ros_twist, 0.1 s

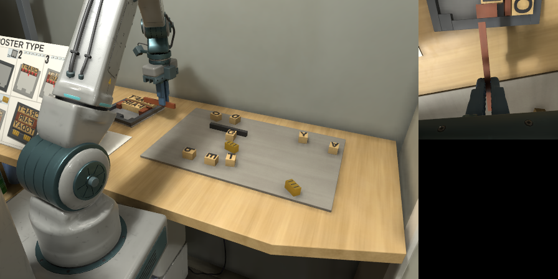R 562 44 83, -1 -5 -100, 97 -25 0, 7. Base. Camera -306 -354 503, 83 24 -51, 28 -96 2

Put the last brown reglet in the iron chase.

twist: {linear: {x: 0.034, y: 0.256, z: -0.036}, angular: {x: -0.10, y: 0.01, z: -0.06}}
gripper: {position: 0.004}
cmd_vel: {linear: {x: 0.000, y: 0.000}, angular: {z: 0.00}}
